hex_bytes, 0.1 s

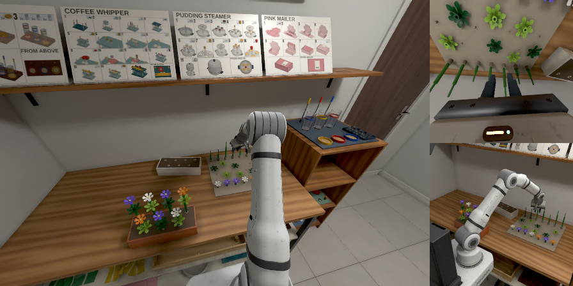R 138 584 774, -17 90 39, -91 1 -41, 26. Base. Camera 765, 0 56 83, 100 0 0

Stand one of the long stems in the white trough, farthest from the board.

7A67F58B97D076E78DC49800800800
